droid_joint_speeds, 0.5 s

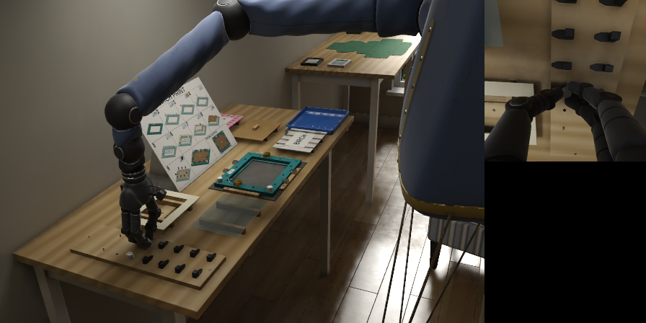R joints 89 12 -112 80 -69 3 81, 816 32 34, -1 0 -100, 21 98 0, 3, tips 0 -15 176, 15 12 178, -15 10 177. Torso joints 821. Base. Camera 228 1042 773, 26 -87 -43, -96 -26 -6

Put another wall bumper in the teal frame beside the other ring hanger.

[0.03, 0.01, 0.01, 0.03, -0.02, 0.02, 0.02, 1.00, 0.000, 0.000, 0.000, 0.000, 0.000, 0.000, 0.000, 0.000, 0.000, -0.003, 0.000, 0.000, 0.000]
